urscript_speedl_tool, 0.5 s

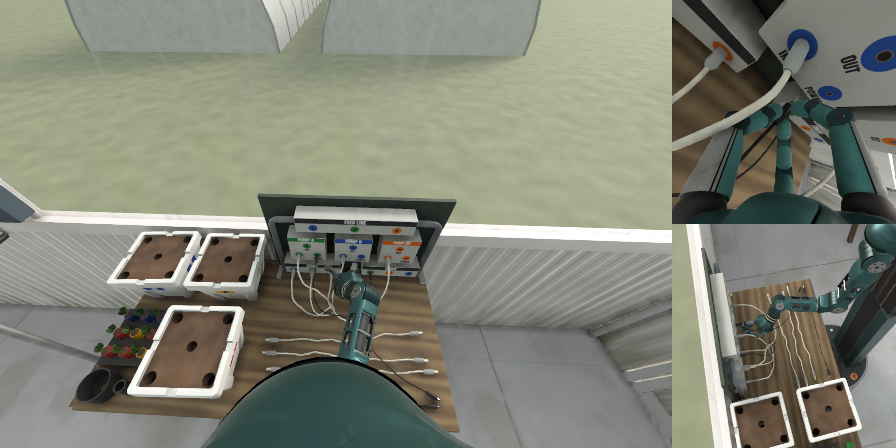R 68 784 458, 22 61 76, 92 -40 5, 14, tips 0 -11 154, 16 9 152, -13 8 152. Base. Camera 1694, 0 74 67, 100 0 0

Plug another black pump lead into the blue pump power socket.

speedl(in_tool([0.068, 0.041, -0.063, 0.00, 0.00, 0.00]), a=5)
rq_move(255)
set_thumb([0.000, 0.000, 0.000])
set_index([0.000, 0.000, 0.000])
set_middle([0.000, 0.000, 0.000])
set_base([0.000, 0.000, 0.000])
